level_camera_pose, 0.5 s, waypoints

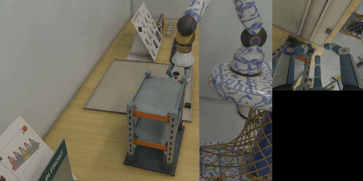R 191 580 947, 0 100 -1, 97 -1 -24, 39, tips 0 -28 147, 24 14 147, -24 13 147. Base. Camera 749, 0 55 84, 100 0 0
R548645487500600499597499476039t500500500i500500500m500500500 B500500500

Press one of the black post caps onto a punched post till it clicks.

R558672497499600500598500480039
